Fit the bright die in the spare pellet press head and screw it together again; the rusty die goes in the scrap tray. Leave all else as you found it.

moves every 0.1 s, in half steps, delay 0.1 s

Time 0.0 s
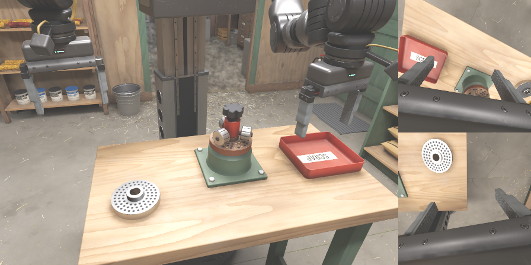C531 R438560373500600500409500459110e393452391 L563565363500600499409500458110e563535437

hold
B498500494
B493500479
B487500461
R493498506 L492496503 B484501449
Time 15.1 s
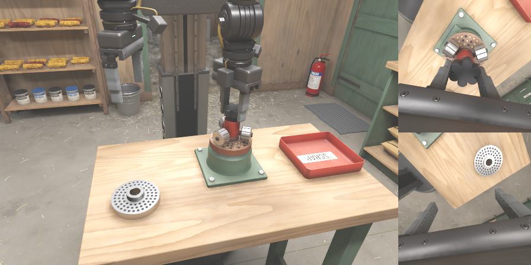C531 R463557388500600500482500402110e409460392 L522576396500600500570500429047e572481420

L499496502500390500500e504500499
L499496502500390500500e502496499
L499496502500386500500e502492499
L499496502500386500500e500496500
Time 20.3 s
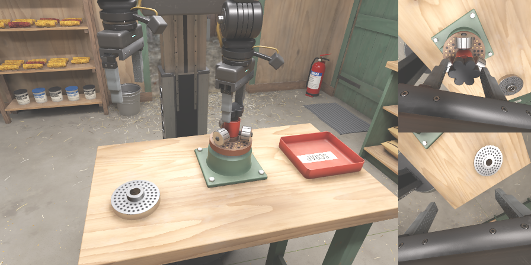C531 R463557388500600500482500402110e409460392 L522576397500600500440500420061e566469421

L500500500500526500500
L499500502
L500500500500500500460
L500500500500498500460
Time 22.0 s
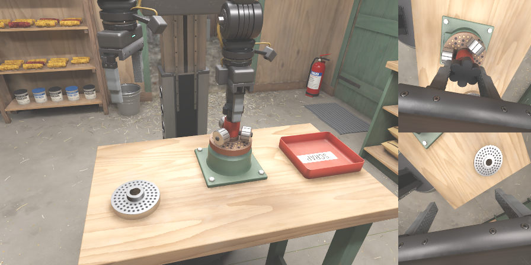C531 R463557388500600500482500402110e409460392 L523576396500600500527500404048e570476420

L498498501499388502500
L498498501499388502500e508512500
L500496500499388502500e508504500
L498496499499388502500e506498500
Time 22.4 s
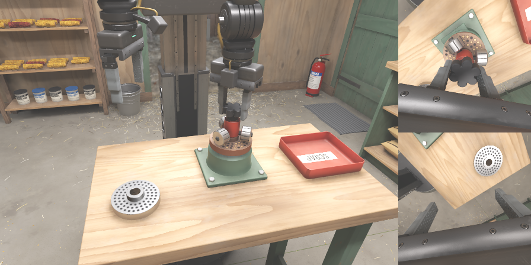C531 R464557388500600500482500402110e409460392 L523576396500600500588500453048e572481420

L500496500499388502500e506500502
L498496499499390502500e502494501
L498496499499388502500e506498500
L498496499498388501500e504500501
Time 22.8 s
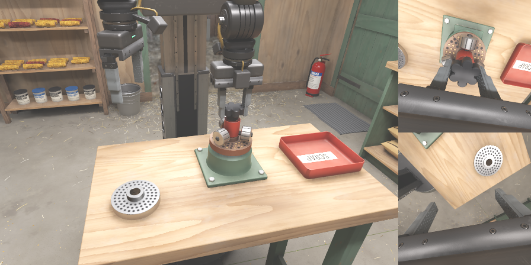C531 R463557388500600500482500402110e409460392 L523576396500600501595500530048e572481420

L500496500498388499500e502500501
L500496500499388502500e504492501
L500496500499388502500
L500496500498388499500e502500501
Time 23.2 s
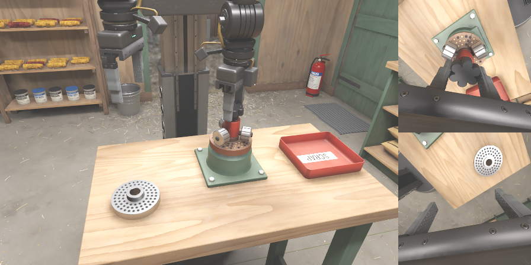C531 R463557388500600500482500402110e409460392 L523576396500600501544499590048e573481420

L500496500500386500500e500494500
L500494500500388500500e500490500
L500494500498390499500e502498501
L500494500500390500500e502498501
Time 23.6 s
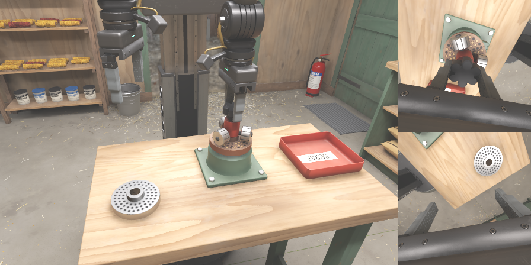C531 R464556387500600500482500402110e409460392 L523576396500600501465499594048e573481420

L500494500500388500500e500494500
L500494500500394500500
L500494500500434500500
L500494500500474500500
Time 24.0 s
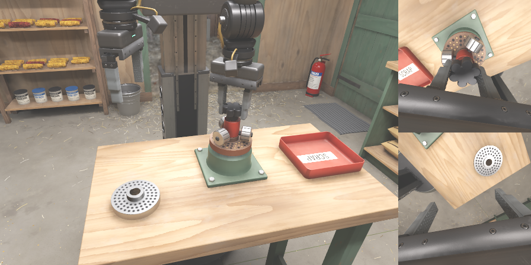C531 R464556388500600500482500402110e409460392 L523576396500600500409499542048e573482420

hold
hold
L500494500500500500514
hold
hold
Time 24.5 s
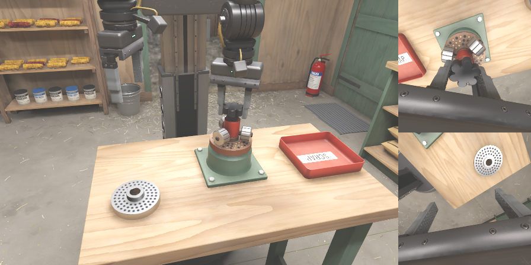C531 R464557388500600500482500402110e409460392 L523576396499600500405499531048e573483420

hold
L499500504500508500500
L499502502500546500500
L500502500500586500500
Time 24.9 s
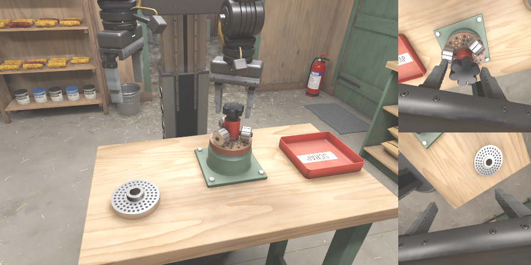C531 R463557388500600500482500402110e409460392 L522575396499600500405499532062e573482420

L500500500500606500500e485470500
L500500500498612499500
L499500502498612499500
L499500502500612500500
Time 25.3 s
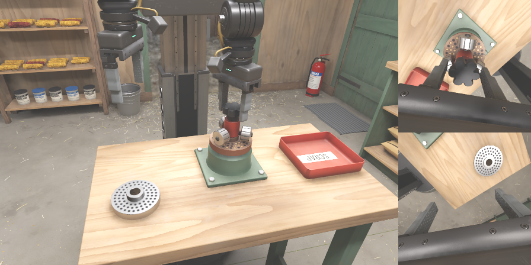C531 R464557388500600500482500402110e409461392 L522575396499600500448500586062e571477420

L502500501501612498500e481468501
L502500501500610500500
L500498500500610500500
L500500500500610500500
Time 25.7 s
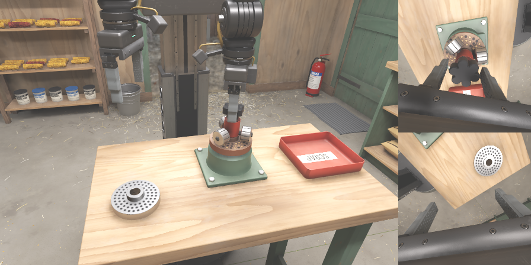C531 R464557388500600500482500402110e409460392 L522575397500600500526500596062e568472421

L500500500498612499500e489486501
L500500500498610499500e500498500
L500500500500612500500
L502500501500612500500e500502500
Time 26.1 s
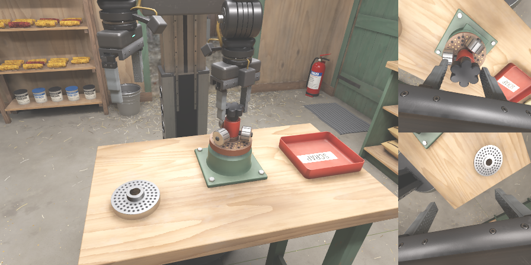C531 R463557388500600500482500402110e409460392 L522575397500600500587500549062e566469421

L500500500500612500500e502502501
L500500500500612500500e504506499
L500498500498610499500
L502500501500610500500e500498500
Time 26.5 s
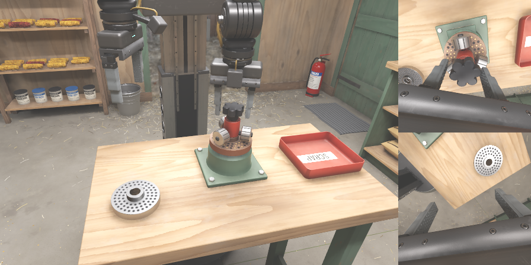C531 R463557388500600500482500402110e409460392 L522575396500600500595500470062e566469421

L500500500500612500500e504506499
L500502500500612500500
L500500500500612500500e500500500
L499500502500610500500e500500500
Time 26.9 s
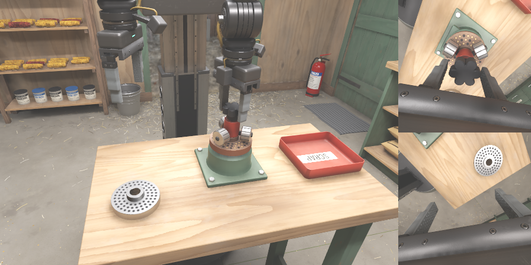C531 R464557388500600500482500402110e409460392 L522576396500600500544500410062e566468421

L499500502500610500500e504506499
L500498500498610499500e504506499
L500500500500610500500
L502500501500604500500
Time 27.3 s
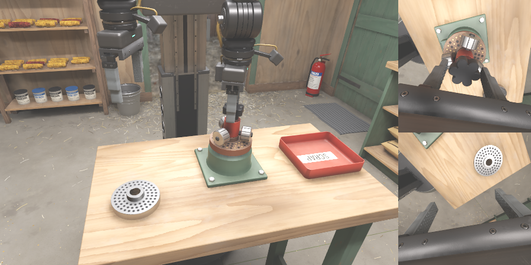C531 R463557388500600500482500402110e409460392 L522575397500600500467500406062e567469421

L500500500500568500500
L499500502500526500500
L500500500
L502500501500500500460
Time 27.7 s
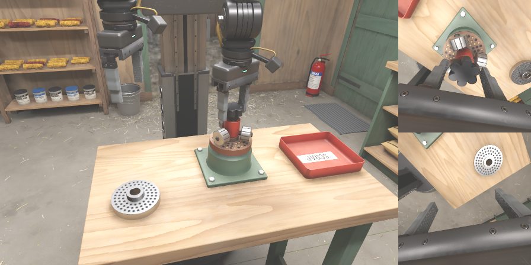C531 R463557388500600500482500402110e409460392 L522576397500600500425500433062e565467421

L502500501500500500460
L500500500500500500460
L500500500500500500460
L498498499500498500460
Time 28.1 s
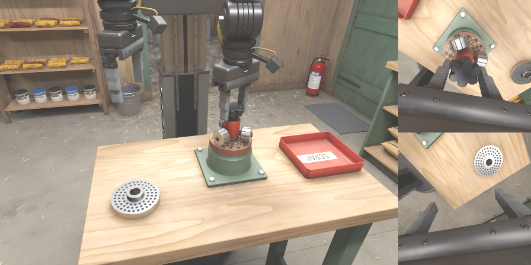C531 R464557388500600500482500402110e409460392 L523576397500600500425500434048e565467421

L500498500500498500490
L500498500500492500490
L500498500500456500490
L500498500500416500500
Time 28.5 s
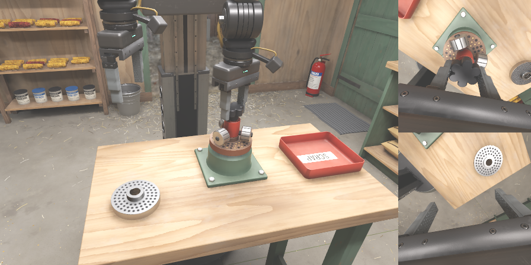C531 R464557388500600500482500402110e409460392 L523576397500600500427500432048e565467421

L500498500500392500500
L500498500500390500500
L500498500500388500500
L500498500500388500500
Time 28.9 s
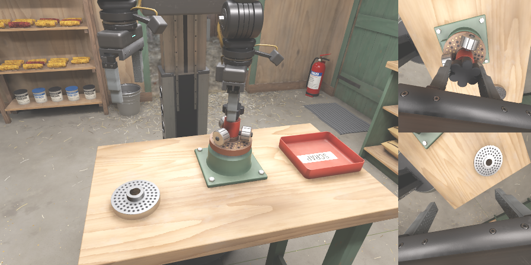C531 R464557388500600500482500402110e409460392 L523576397500600500486500401048e568472420

L500498500500388500500
L499498502500388500500
L499498502500388500500
L499498502499388502500e512522501
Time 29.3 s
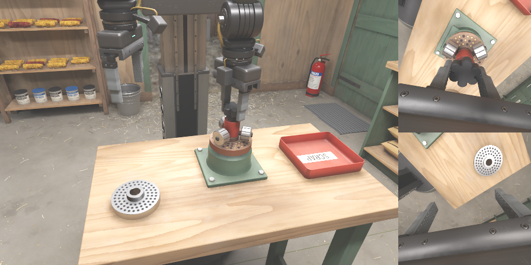C531 R463557388500600500482500402110e409460392 L523576396500600500562500422048e571478420

L499498502499388502500e504504501
L499496502500388500500
L499496502499388502500e500498500
Re502500499 L499496502499388502500e503498503
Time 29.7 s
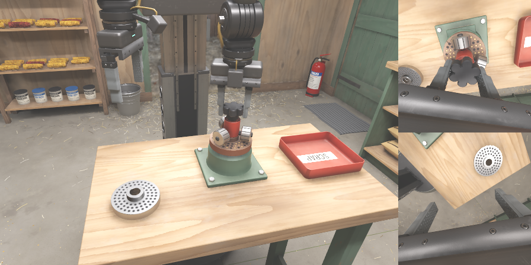C531 R463556387500600500482500402110e409460392 L523575396500600500600500491048e573481420

L499496502499388502500e502490501
L499496502499388502500
L498496501499390502500e502494501
L498496501499388502500e502498501
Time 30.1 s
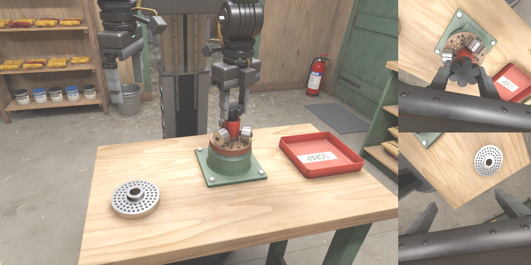C531 R463557387500600500482500402110e409460392 L523575396500600500576500566048e573481420

L498496501499388502500e502496501
L498496501499388502500e504502501
L498496499499390502500e502494501
L498496499499388502500e506498500
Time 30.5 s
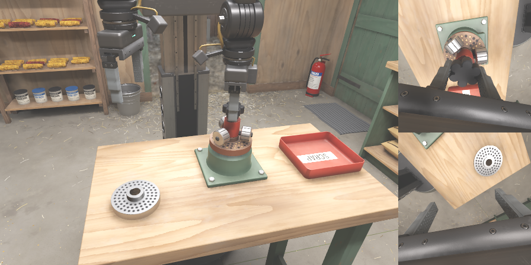C531 R464556387500600500482500402110e409460392 L523575396500600500506500600048e572481420

L498494499499388502500e504498501
L498494499499388502500e504496501
L498494499498388501500e504496501
L498494499498394499500
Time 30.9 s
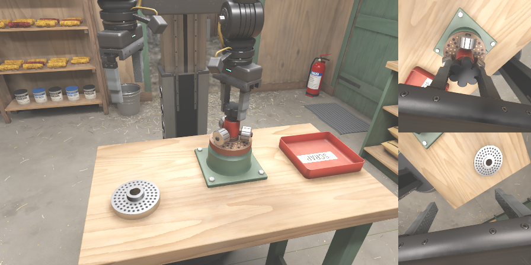C531 R464557388500600500482500402110e409460392 L523575397500600501432499573048e572481420

L500494500498432499500e506502500
hold
hold
hold
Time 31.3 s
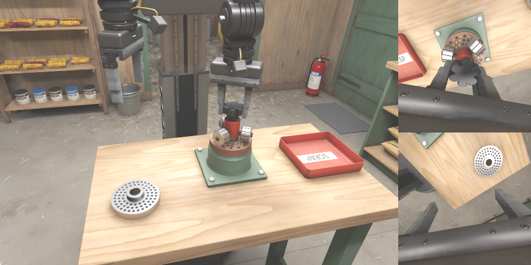C531 R464557388500600500482500402110e409460392 L523575397500600501405500531048e573482420

L500494500498500499514
hold
hold
L499500502500500500500
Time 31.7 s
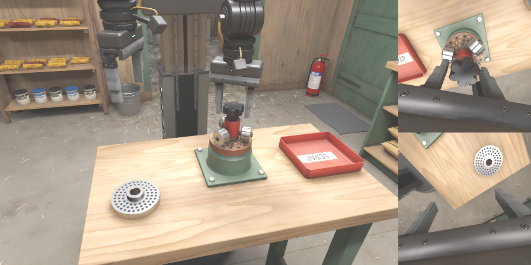C531 R464557388500600500482500402110e409460392 L523574396500600500405500531062e573481420

L500502500500508500500
L500502500500544500500
L500500500500586500500
L499500502500608500500
